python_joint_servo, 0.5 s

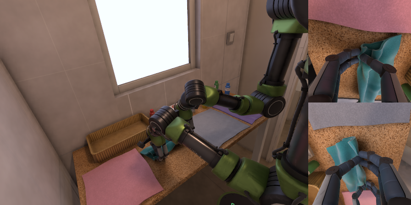R joints -44 -2 118 -38 -99 -122, 398 -10 58, 0 0 -100, -90 44 0, 0, tips 0 -4 141, 12 6 144, -12 6 144. L joints -9 -9 119 11 -71 163, 456 137 18, 0 0 -100, 90 -44 1, 0, tips 0 9 141, 12 -7 143, -12 -8 144. Torso joints 595. Base. Camera 171 510 517, 52 -72 -45, -84 -52 -13
right.servo_j([-0.763, -0.027, 2.065, -0.657, -1.719, -2.131])
right.gripper.move(0.000)
right.move_thumb(0.000, -0.004, 0.141)
right.move_index(0.012, 0.006, 0.144)
right.move_middle(-0.012, 0.006, 0.144)
left.servo_j([-0.165, -0.155, 2.074, 0.198, -1.240, 2.853])
left.gripper.move(0.000)
left.move_thumb(0.000, 0.009, 0.141)
left.move_index(0.012, -0.007, 0.143)
left.move_middle(-0.012, -0.008, 0.144)
torso.move(0.595)
base.move(0.000, 0.000, 0.000)

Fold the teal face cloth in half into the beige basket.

right.servo_j([-0.766, -0.026, 2.068, -0.659, -1.724, -2.130])
right.move_thumb(0.000, 0.012, 0.132)
right.move_index(0.012, -0.008, 0.137)
right.move_middle(-0.012, -0.009, 0.136)
left.servo_j([-0.163, -0.153, 2.095, 0.196, -1.268, 2.857])
left.move_thumb(0.000, -0.008, 0.132)
left.move_index(0.012, 0.008, 0.137)
left.move_middle(-0.012, 0.007, 0.137)
